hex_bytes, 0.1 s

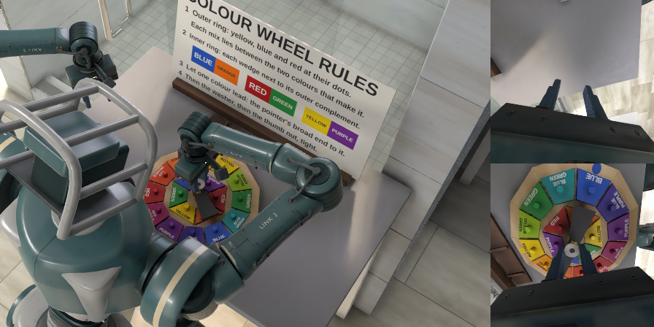R -62 1311 814, 0 100 0, -57 0 -82, 26. L -320 1270 1026, 0 100 -1, -90 0 -44, 44. Base. Camera 1401, 3 83 55, 100 -4 0

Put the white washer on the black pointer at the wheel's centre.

800800800800800800D7280080080080080080099D800800800
